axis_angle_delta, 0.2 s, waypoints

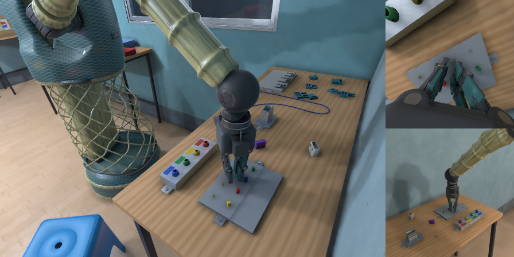R 862 -608 41, 0 0 -100, 92 39 0, 15. Camera 888 -1018 465, -25 78 -57, 96 25 -7

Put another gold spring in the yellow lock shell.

position: 0.0 0.1 -0.7
